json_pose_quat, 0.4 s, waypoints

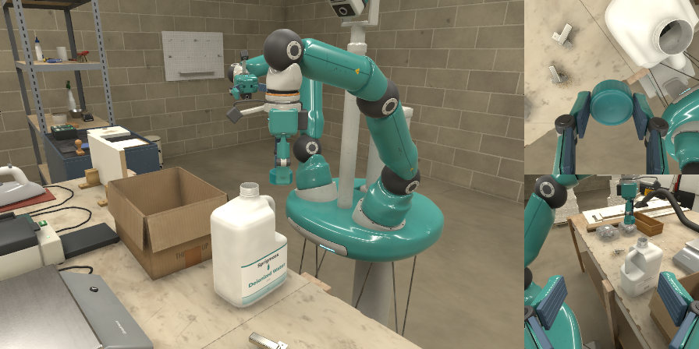R 327 -162 424, 33 92 -20, 94 -34 -2, 96. L 545 228 322, 0 0 -100, -58 -82 0, 46. Camera 986 749 559, -57 -75 -33, -80 60 0
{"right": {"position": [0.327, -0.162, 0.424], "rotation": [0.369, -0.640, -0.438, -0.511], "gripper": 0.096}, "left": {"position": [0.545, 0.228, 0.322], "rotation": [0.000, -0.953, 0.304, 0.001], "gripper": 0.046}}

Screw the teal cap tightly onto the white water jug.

{"left": {"position": [0.548, 0.136, 0.323], "rotation": [0.000, -0.958, 0.288, 0.002], "gripper": 0.037}}
